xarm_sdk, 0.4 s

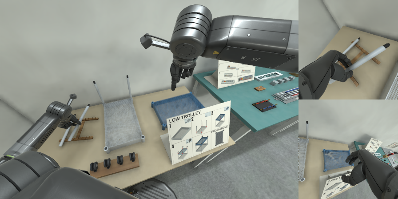R 432 48 468, 0 0 -100, 100 0 0, 44, tips 15 17 124, 24 77 125, 6 76 125, -10 40 66, -21 39 60. L 273 585 131, 22 -21 -95, 14 -96 24, 12, tips 15 -34 124, 24 -61 125, 6 -60 125, -10 -41 57, -22 -41 53. Base. Head 19 45. Camera 71 30 725, 66 23 -71, 33 -94 0
right.set_servo_cartesian([431.9, 47.5, 467.9, -179.8, 0.2, 90.1])
right.set_gripper_position(390)
right.move_thumb(15.1, 17.2, 124.3)
right.move_index(23.6, 76.7, 125.4)
right.move_middle(5.9, 75.9, 125.3)
right.move_ring(-10.1, 40.4, 66.0)
right.move_little(-21.0, 39.2, 59.6)
left.set_servo_cartesian([272.9, 585.2, 130.5, 166.0, -10.3, 10.8])
left.set_gripper_position(104)
left.move_thumb(15.3, -33.8, 124.1)
left.move_index(23.7, -60.6, 125.0)
left.move_middle(6.2, -60.4, 125.1)
left.move_ring(-9.5, -41.0, 57.4)
left.move_little(-21.5, -41.2, 52.6)
base.move(0.0, 0.0, 0.0)
head.move(19.1, 44.8)

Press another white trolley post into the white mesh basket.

right.set_servo_cartesian([431.8, 47.8, 467.9, -179.7, 0.2, 90.1])
right.move_thumb(15.2, 17.3, 124.3)
right.move_index(23.6, 76.4, 125.0)
right.move_middle(5.9, 76.1, 125.4)
right.move_ring(-10.2, 40.5, 66.4)
right.move_little(-20.8, 38.7, 59.4)
left.set_servo_cartesian([290.3, 497.4, 181.5, 151.7, -26.9, -3.4])
left.set_gripper_position(1)
left.move_thumb(17.2, -49.8, 118.4)
left.move_index(22.4, -53.8, 123.1)
left.move_middle(5.4, -51.9, 121.2)
left.move_ring(-10.5, -41.9, 56.7)
left.move_little(-21.5, -42.0, 50.8)
base.move(0.2, -0.1, 0.0)
